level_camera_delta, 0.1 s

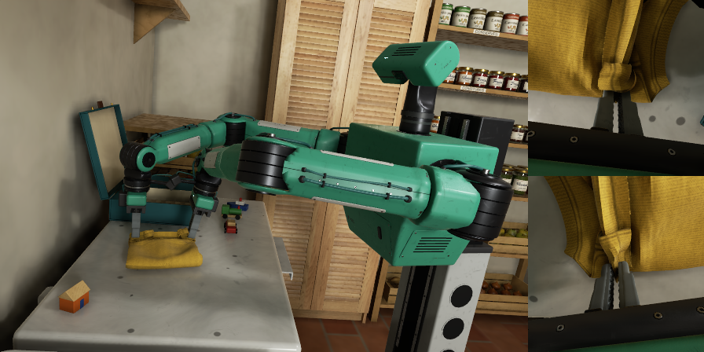R -301 433 986, 0 100 0, 28 0 -96, 7. L -156 435 1025, -20 98 -6, -28 0 96, 7. Base. Camera 473, 3 24 97, 99 -11 0

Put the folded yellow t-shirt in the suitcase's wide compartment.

R500499498500500500501 L500500498500500500501 B500500500
